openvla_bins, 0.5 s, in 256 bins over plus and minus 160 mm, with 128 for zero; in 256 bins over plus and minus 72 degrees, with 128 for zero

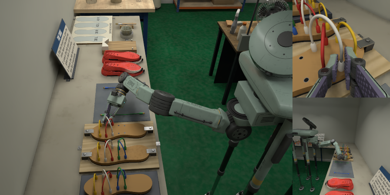R -198 116 1318, -37 86 -36, -92 -29 26, 10. Base. Camera 1027, 3 -75 -66

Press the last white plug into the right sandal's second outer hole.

128 126 126 128 128 128 0 128 128 128
